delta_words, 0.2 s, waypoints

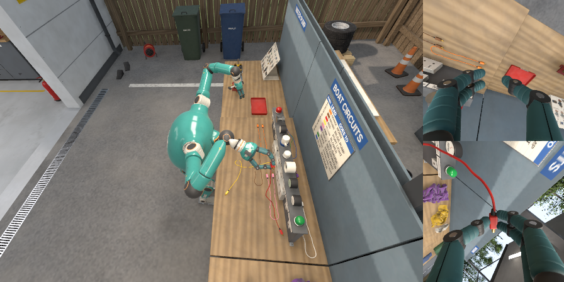R 216 787 473, 83 34 -44, 53 -73 43, 9, tips 0 -14 145, 12 13 146, -12 12 146. L 168 1042 1289, 22 97 5, -27 1 96, 28, tips 0 23 145, 12 -22 146, -12 -22 146. Base. Camera 2197, -5 78 62, 100 7 0

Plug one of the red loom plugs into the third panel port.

R left 1 up 63 away 18 tipnear 2 ccw 2 tipright 11 close 9t500519491i500484494m500483492 L right 0 open 1t500499500i500500500m500500500 B500500500
